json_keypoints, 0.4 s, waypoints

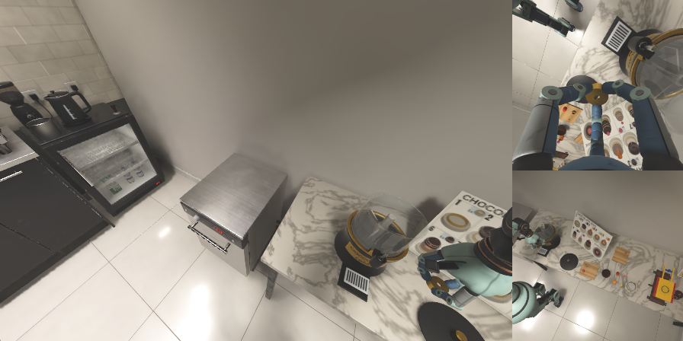R 366 -54 270, -1 -1 -100, 100 2 -1, 28, tips 0 -17 145, 14 8 144, -29 15 146. Base. Camera 44 253 744, 63 38 -68, 52 -86 0
{"arm": {"points": [366.9, -52.6, 389.7, 342.3, -54.3, 269.8, 389.9, -53.2, 269.5], "thumb": [0.0, -17.2, 144.6], "index": [13.9, 7.7, 144.1], "middle": [-28.6, 15.0, 145.6]}, "base": [0.0, 0.0, 0.000]}

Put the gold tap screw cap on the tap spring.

{"arm": {"points": [395.0, 41.1, 395.6, 377.6, 38.1, 275.8, 409.8, 43.6, 275.4], "thumb": [0.0, -6.0, 139.3], "index": [-0.3, 2.3, 136.7], "middle": [-10.1, 3.7, 138.1]}, "base": [0.0, 0.2, 0.000]}
